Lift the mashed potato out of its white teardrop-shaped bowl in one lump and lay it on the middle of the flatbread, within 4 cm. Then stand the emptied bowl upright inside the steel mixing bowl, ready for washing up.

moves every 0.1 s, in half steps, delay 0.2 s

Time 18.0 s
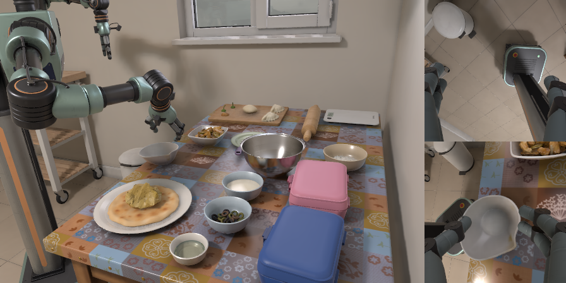C523 R454596516495580560596521480062t500459645i512539647m488539647e394545432 L371545654500600500536500407126t500575645i512426647m488426647e296472675

hold
R498498501502500499500
hold
hold
R501512497t500504500i500496500m500496499
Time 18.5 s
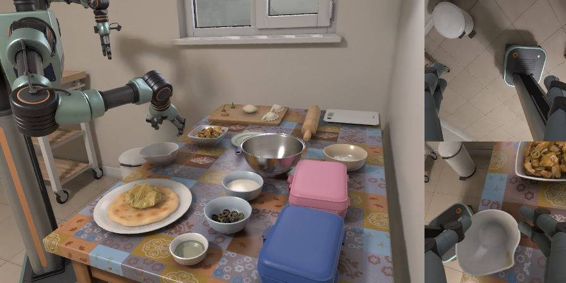C523 R454595519497578563597517484062t500459645i512539647m488539647e393548434 L371545654500600500536500407126t500575645i512426647m488426647e296471675

R505528497500502500500t500505500i500495500m500495499
R511546498500504500500t500505500i500495500m500495500
R512554497500506500500t500505500i500495500m500495500
R511552498t500505500i500495500m500496500
R506546498500504500500i500497500
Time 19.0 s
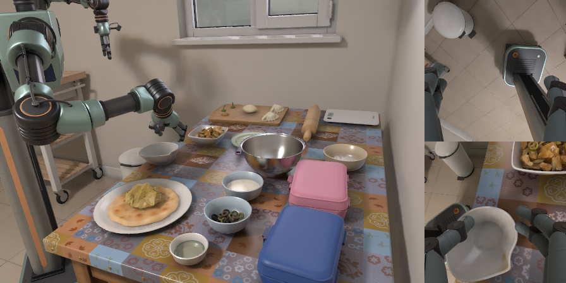C523 R456602519498578563597518482053t500464645i512534647m488534646e391554437 L371545654500600500536500407126t500575645i512426647m488426647e296472675

R497536499t500510498i500492499m500492499
R488528501t500503500i500497500m500498500
R484522501t500499500i500501500m500501500
R485516503t500496501
R491508501i500502500
